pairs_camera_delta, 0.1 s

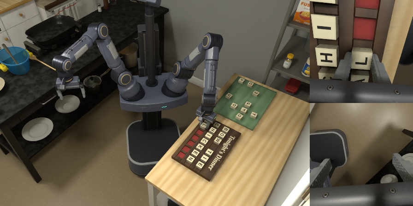R -447 -38 1490, 2 69 72, -99 10 -7, 110. L 300 135 1664, 2 69 72, -80 -42 42, 33. Base. Camera 1338, -2 -69 -72

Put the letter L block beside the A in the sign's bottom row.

R: position x=+0 y=+0 z=+0 | L: position x=+0 y=+1 z=+2 rotation rx=-0.1 ry=+0.1 rz=-0.1 grip=-9 | base forward=+0 left=+0 turn_left=+0.0
